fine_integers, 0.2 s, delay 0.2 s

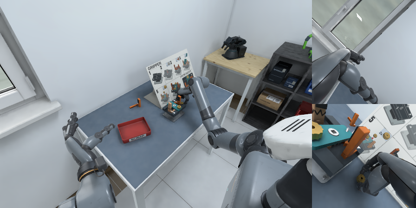R 547 -602 818, 2 -3 -100, 100 4 2, 13, tips 17 26 123, 25 65 125, 6 45 64, -14 43 56. L 556 68 1204, 39 -92 -1, -91 -39 -14, 96, tips 17 13 122, 29 -106 124, 6 -107 125, -18 -107 121. Camera 198 255 1582, 42 -63 -65, -84 -55 0
54688,-60164,81830,21502,22441,-104,1272,1708,2567,12331,2512,6487,12515,560,4491,6366,-1360,4317,5591,55617,6840,120395,14647,-11253,15953,9600,1684,1261,12197,2906,-10595,12350,560,-10687,12460,-1799,-10704,12098

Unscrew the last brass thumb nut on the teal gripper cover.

54664,-60135,83367,21499,22430,-99,2052,1706,2073,12329,2612,7187,12515,560,4357,7309,-1354,3984,6430,55601,6857,120404,14647,-11256,15958,9600,1683,1261,12197,2905,-10594,12350,560,-10686,12460,-1799,-10704,12098
